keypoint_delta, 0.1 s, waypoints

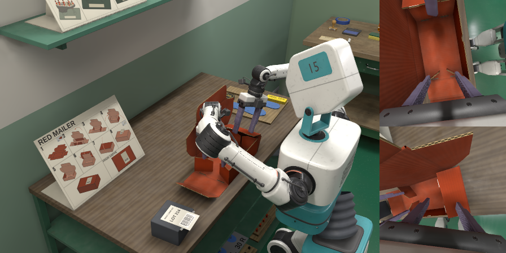R 231 983 1473, -24 95 -21, 80 32 51, 84. L 96 1020 1312, 7 99 13, 83 2 -56, 79. Base. Camera 1106, 0 55 84, 100 0 0

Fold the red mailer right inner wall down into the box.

R491506505477509573520495451 L499512501504500491497503496 B500500500
